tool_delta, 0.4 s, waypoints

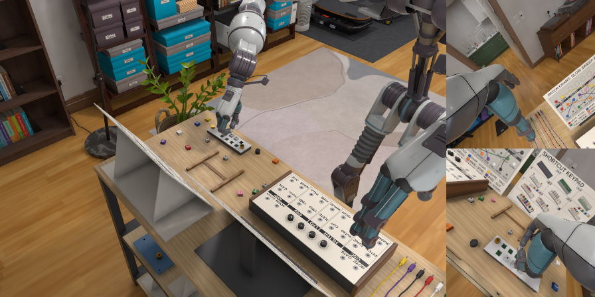R 13 870 1095, 1 100 0, -60 1 -80, 2, tips 24 42 133, 27 73 135, 9 56 78. L 263 454 369, 0 100 0, 86 0 51, 119, tips 22 14 152, 30 -130 154, 6 -130 154. Base. Camera 936, -1 66 75, 100 1 0

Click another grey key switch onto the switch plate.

R534488511499499531498t501506498i501495498m500500500 L500500499500500500500 B500500500
